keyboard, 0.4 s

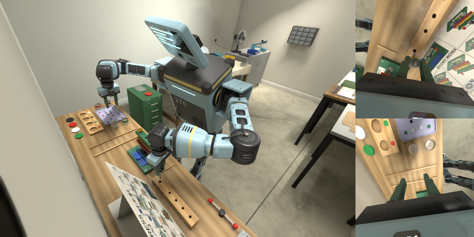R -378 540 886, 0 100 1, 76 -1 65, 46. L -51 636 487, 1 100 -1, -56 -1 -83, 27. Base. Camera 761, 3 58 82, 100 -5 0

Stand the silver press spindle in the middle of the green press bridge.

L> a15 r78 w33 q22 x6
